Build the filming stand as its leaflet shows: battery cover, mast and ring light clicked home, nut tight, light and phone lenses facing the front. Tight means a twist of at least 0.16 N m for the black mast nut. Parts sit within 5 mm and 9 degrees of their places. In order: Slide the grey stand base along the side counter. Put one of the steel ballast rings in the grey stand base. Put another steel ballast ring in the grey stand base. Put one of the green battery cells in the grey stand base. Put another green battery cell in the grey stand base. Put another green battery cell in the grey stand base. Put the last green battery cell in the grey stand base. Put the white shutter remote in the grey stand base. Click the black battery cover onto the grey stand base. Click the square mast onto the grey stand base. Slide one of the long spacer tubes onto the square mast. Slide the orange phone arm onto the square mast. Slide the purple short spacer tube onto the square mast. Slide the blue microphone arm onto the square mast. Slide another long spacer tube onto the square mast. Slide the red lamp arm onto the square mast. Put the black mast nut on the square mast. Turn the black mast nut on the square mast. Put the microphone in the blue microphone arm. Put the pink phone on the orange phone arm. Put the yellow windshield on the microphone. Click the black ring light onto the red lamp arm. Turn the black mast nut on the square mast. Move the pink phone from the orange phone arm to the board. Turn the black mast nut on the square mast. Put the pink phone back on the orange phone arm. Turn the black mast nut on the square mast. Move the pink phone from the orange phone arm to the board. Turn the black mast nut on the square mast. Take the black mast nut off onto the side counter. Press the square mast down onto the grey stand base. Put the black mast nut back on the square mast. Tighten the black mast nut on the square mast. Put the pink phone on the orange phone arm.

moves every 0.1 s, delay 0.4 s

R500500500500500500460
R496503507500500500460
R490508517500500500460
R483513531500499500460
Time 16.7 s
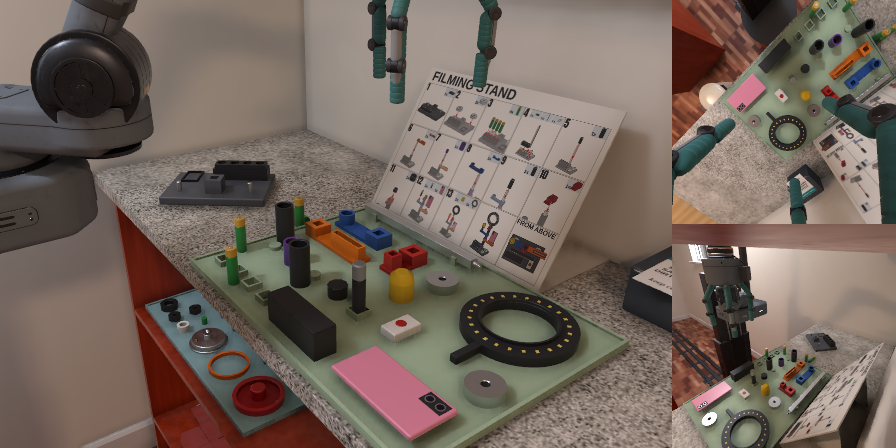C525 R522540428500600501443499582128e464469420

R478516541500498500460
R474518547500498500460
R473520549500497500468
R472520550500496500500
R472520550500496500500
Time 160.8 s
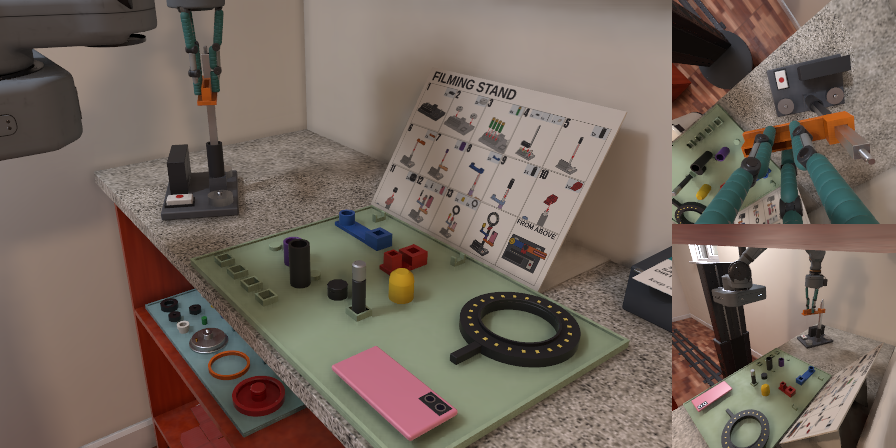C525 R437567533500600498437501578025e435458488

R500527500
R500518500
R500508500
hold
hold
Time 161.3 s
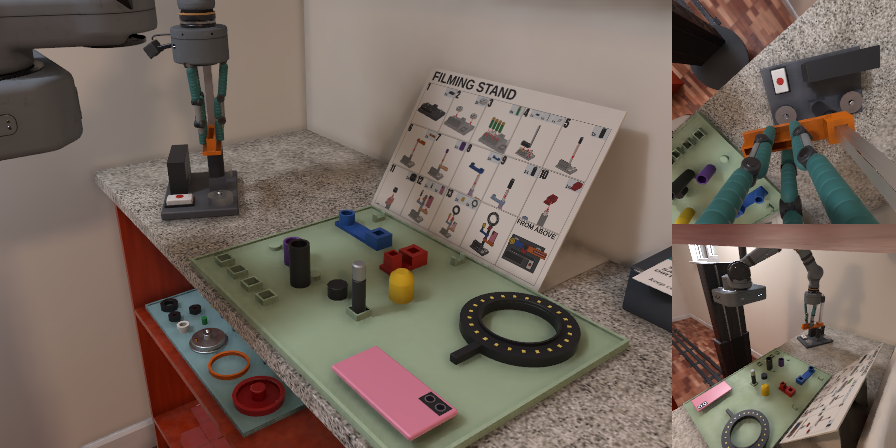C525 R437589533500600499437501578025e435470496

R500501500500501500513
R500501500
hold
hold
R500497500
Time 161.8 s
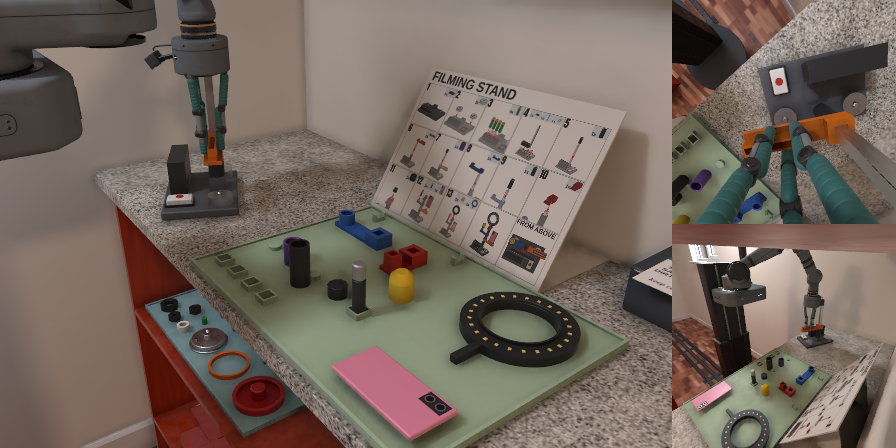C525 R437590533500600500437500578026e435471496

R500486500
R502474498500500500507
R510470488500501499500
R520473474499503500500
R529486461499505500500
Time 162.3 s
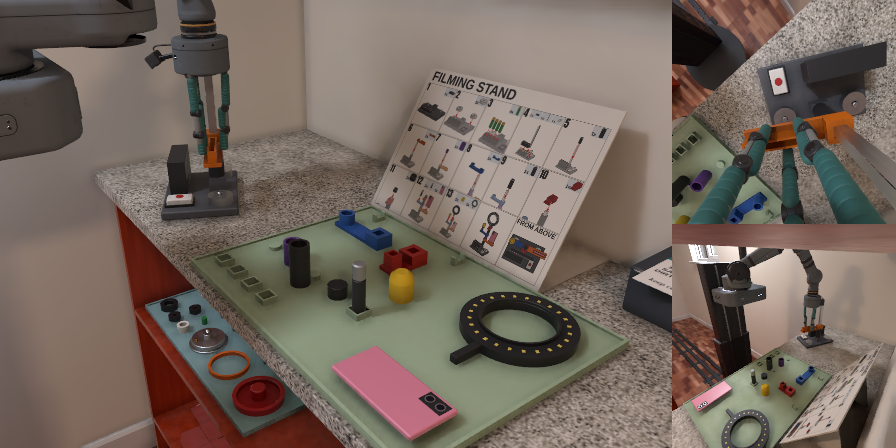C525 R437588533500600499438500578038e435469495

R535500453500507500500
R538510449500509500500
R538514449500510500500
R537518450500511501500e528506473
R536520451499511500500e526509473
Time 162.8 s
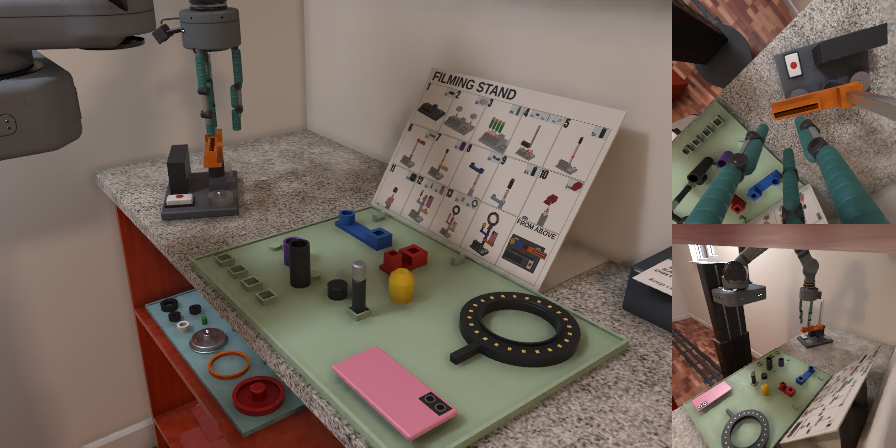C525 R448578518500600500443500582045e442459481

R536523451499510500500e528513476
R534526454500509500500e530515480
R530530459500508500500
R525533467500506500500
R516531479
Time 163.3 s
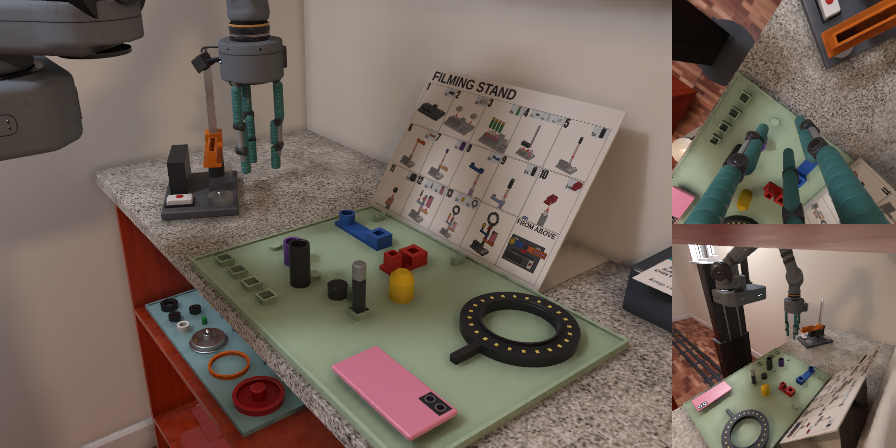C525 R468588491500600500460500592045e457462466

R508524490500501499500
R502513498
R500504500
hold
hold
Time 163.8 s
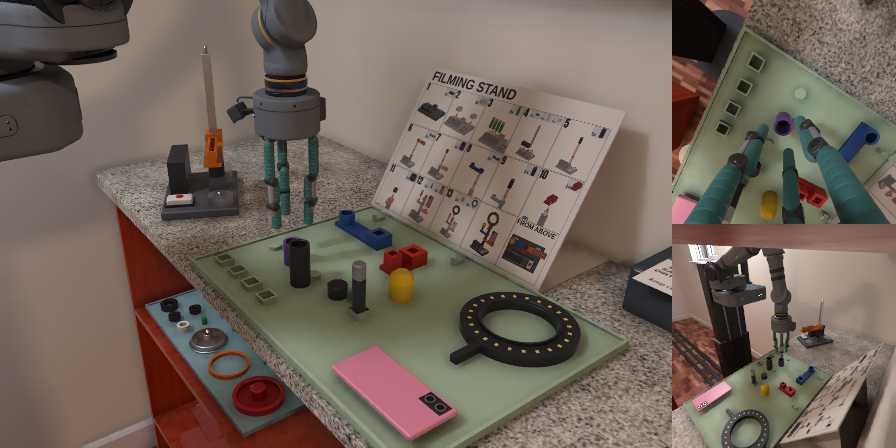C525 R480604476499600500469500595045e470474462

R500504500
R500510500
R500515500
R501517501
R500515500
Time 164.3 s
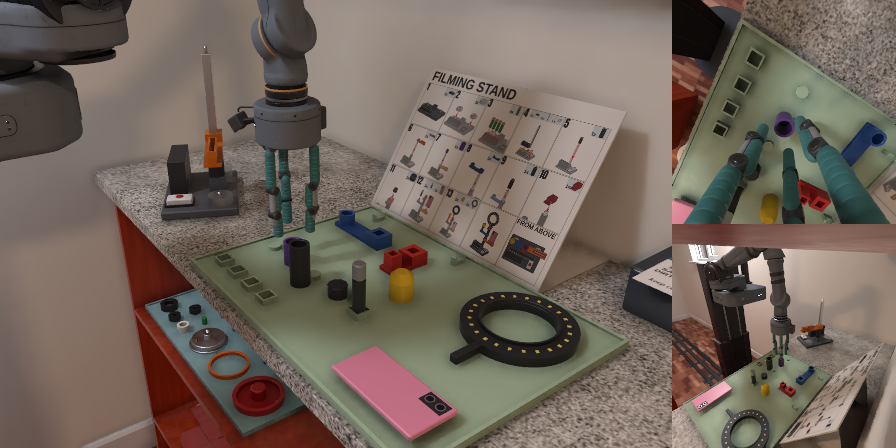C525 R480606475500600500469500595045e470476463

R500510500
hold
R500501500
hold
R500500500500500500479
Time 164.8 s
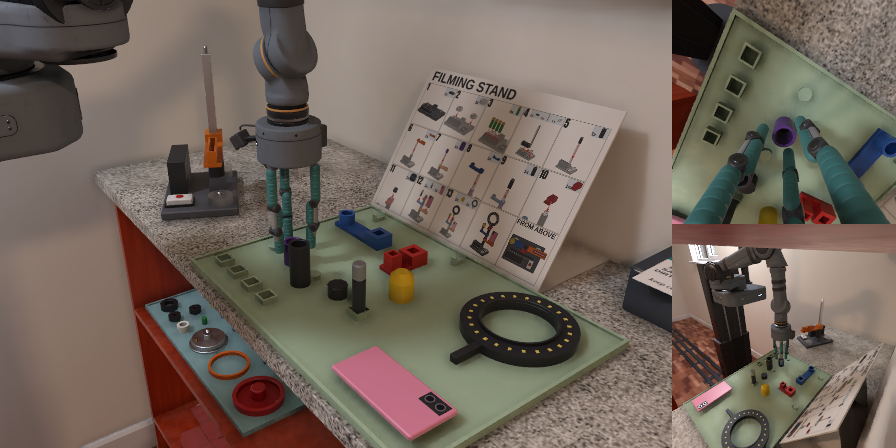C525 R480614476500600500469500595045e472482465

hold
hold
hold
hold
hold
hold
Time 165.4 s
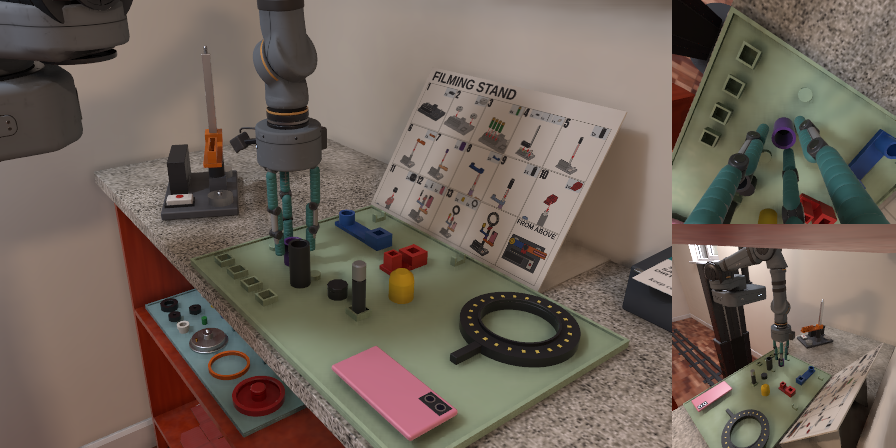C525 R480614476500600500469500595038e472483465

R500496500
R500492500
R500486499
R500481500
R500483500
